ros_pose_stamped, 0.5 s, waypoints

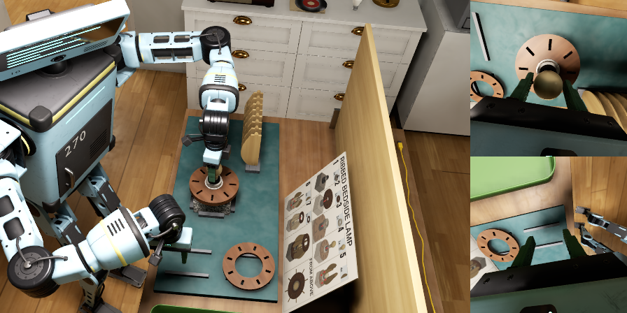R 486 -188 160, 0 1 -100, -93 -36 -1, 56. L 453 133 170, 0 1 -100, -22 98 1, 59. Base. Camera 860 -719 1282, -25 62 -74, 91 42 5
right_pose: {position: {x: 0.4856, y: -0.1875, z: 0.1603}, orientation: {x: -0.824, y: 0.566, z: 0.004, w: 0.007}}
right_gripper: {position: 0.0557}
left_pose: {position: {x: 0.4533, y: 0.1334, z: 0.1701}, orientation: {x: 0.111, y: -0.994, z: -0.003, w: 0.002}}
left_gripper: {position: 0.0585}
base: {forward: 0.0000, left: 0.0000, turn_left: 0.000}

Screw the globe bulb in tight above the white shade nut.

right_pose: {position: {x: 0.4849, y: -0.1868, z: 0.1603}, orientation: {x: -0.824, y: 0.566, z: 0.004, w: 0.007}}
left_pose: {position: {x: 0.4535, y: 0.1331, z: 0.1710}, orientation: {x: 0.592, y: -0.806, z: -0.003, w: 0.001}}
base: {forward: -0.0001, left: 0.0000, turn_left: 0.000}
